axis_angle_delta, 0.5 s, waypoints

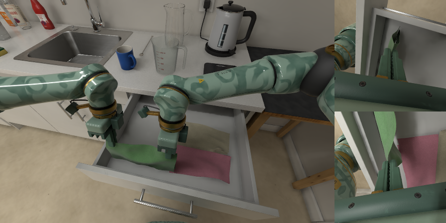R 340 -5 910, -24 5 -97, 95 -20 -24, 2. L 379 181 913, -25 5 -97, 95 -20 -25, 2. Base. Head 0 50. Camera 157 0 1334, 64 0 -77, 0 -100 0

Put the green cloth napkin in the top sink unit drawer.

right position: 8.9 -2.0 -7.9; rotation: 0.20 0.98 0.04 3.9; gripper: 0.0
left position: 8.8 -1.9 -8.0; rotation: 0.27 0.96 0.00 4.6; gripper: 0.1
base: 0.0 0.0 0.0
head: 0.1 0.0
